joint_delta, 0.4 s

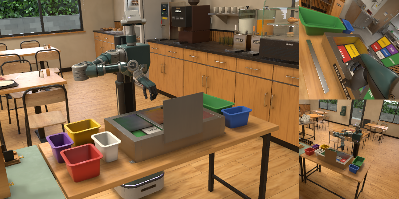R joints 81 62 -80 129 67 -64 37, 454 -106 178, -3 0 -100, 83 55 -2, 32, tips 15 23 125, 21 70 125, 3 70 125, -13 71 122, -28 73 110. Torso joints 641. Base. Camera 2042 -1043 756, -82 48 -31, 52 85 -4

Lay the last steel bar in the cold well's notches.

R503339476591339284894500t500500500m500500500r500501500l500500500 T504 B500500500
